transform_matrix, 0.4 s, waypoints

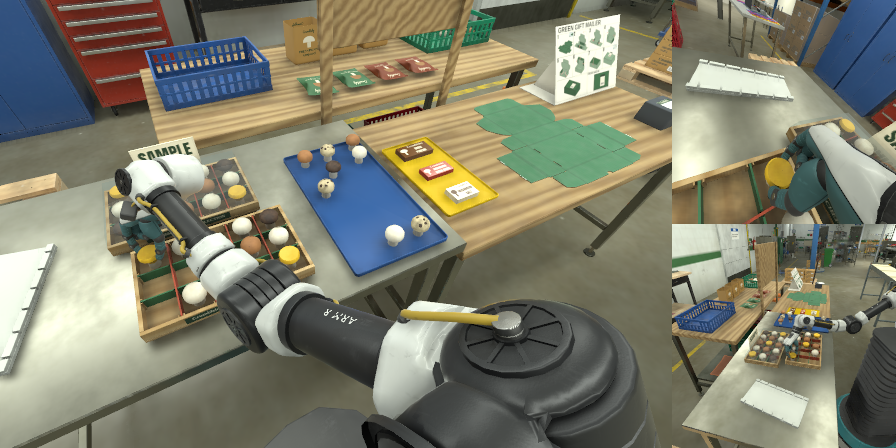R 658 -67 904, -13 22 -97, 87 49 -1, 25, tips 15 18 124, 15 72 125, 6 44 66, -10 41 59, -22 41 54. Base. Head -43 46. Camera 64 -58 1471, 49 -47 -73, -68 -73 2
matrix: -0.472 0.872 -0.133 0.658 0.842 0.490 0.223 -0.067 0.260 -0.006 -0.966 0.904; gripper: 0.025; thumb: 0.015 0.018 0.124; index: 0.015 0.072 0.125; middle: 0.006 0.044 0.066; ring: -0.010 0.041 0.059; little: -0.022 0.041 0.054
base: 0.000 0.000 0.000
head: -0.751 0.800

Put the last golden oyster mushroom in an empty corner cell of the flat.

matrix: -0.474 0.871 -0.131 0.658 0.842 0.492 0.224 -0.066 0.259 -0.004 -0.966 0.900; thumb: 0.015 0.017 0.124; index: 0.015 0.073 0.126; middle: 0.006 0.043 0.067; little: -0.021 0.040 0.055
head: -0.748 0.800
